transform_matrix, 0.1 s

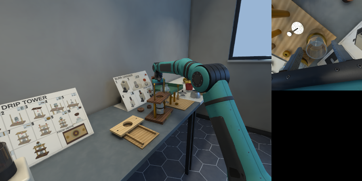R 695 -598 94, -1 0 -100, 76 65 -1, 76. Camera 263 397 443, 54 -79 -29, -83 -55 -6
matrix: -0.651 0.759 -0.005 0.695 0.759 0.651 -0.002 -0.598 0.002 -0.006 -1.000 0.094; gripper: 0.076

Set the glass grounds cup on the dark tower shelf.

matrix: -0.651 0.759 -0.005 0.695 0.759 0.651 -0.003 -0.598 0.000 -0.006 -1.000 0.085
